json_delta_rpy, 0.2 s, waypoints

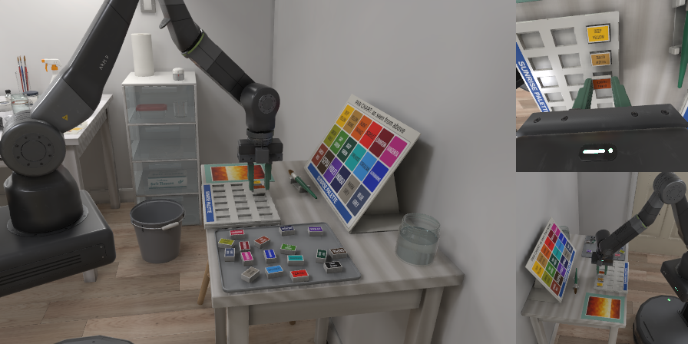R 549 -126 847, 0 0 -100, 91 -42 0, 30. Base. Camera 2 -936 1292, 51 77 -39, 83 -55 2

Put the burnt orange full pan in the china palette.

{"arm": {"position": {"x": 0.8, "y": -0.3, "z": -5.7}, "rotation": {"roll": -0.3, "pitch": -0.1, "yaw": -0.3}, "grip": 0.24}, "base": {"forward": 0.0, "left": 0.1, "turn_left": 0.0}}
